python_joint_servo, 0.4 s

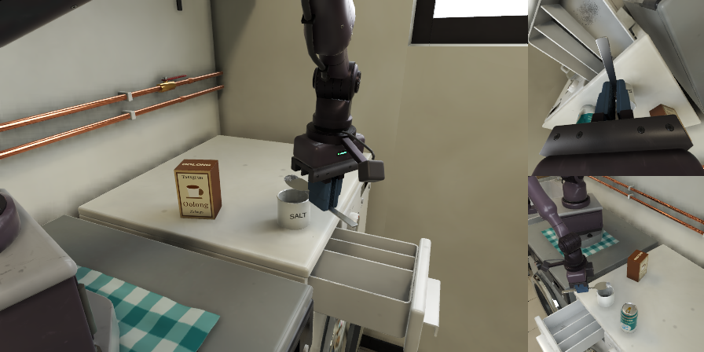R joints 47 62 49 95 -53 49 -53, 435 -88 83, 2 8 -100, -96 26 0, 7. Camera 15 -365 338, 66 64 -40, 68 -73 -3
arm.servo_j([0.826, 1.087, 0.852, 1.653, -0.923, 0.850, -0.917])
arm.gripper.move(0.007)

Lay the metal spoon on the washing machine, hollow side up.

arm.servo_j([0.844, 1.086, 0.865, 1.656, -0.912, 0.846, -0.933])
arm.gripper.move(0.000)
